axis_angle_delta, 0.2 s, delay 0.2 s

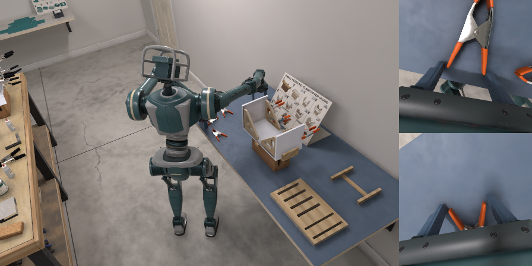R 573 -496 796, 5 2 -100, 34 -94 0, 80. L 286 -109 795, 6 -8 -100, -81 -58 0, 79. Base. Camera -1371 -454 2163, 74 17 -65, 12 -99 -12

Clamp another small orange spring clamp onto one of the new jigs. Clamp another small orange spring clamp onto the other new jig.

right position: 0.0 -0.1 0.1; rotation: -0.53 -0.43 -0.73 0.1
left position: 0.0 0.0 0.0; rotation: -0.04 0.00 -1.00 0.5
base: 0.0 0.0 0.0
